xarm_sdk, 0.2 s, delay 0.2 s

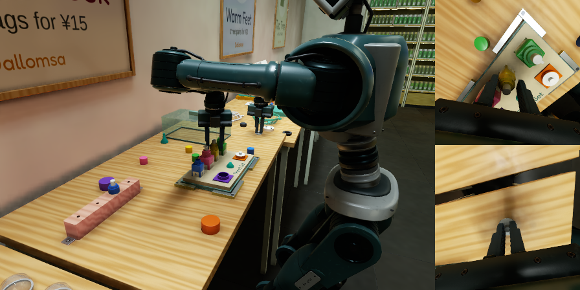R 390 -391 868, 0 0 -100, -99 -11 0, 10. L 403 15 930, 0 0 -100, -84 -54 0, 35. Base. Camera -37 808 1283, 44 -82 -36, -88 -48 1
right.set_servo_cartesian([389.6, -391.0, 868.4, -179.7, 0.1, -83.6])
right.set_gripper_position(78)
left.set_servo_cartesian([403.3, 15.4, 930.0, -179.7, 0.0, -57.6])
left.set_gripper_position(273)
base.move(0.0, 0.0, 0.0)

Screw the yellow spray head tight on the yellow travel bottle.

right.set_servo_cartesian([389.8, -391.3, 867.4, -179.7, 0.2, -83.6])
right.set_gripper_position(56)
left.set_servo_cartesian([403.4, 15.3, 930.4, -179.7, 0.1, -13.6])
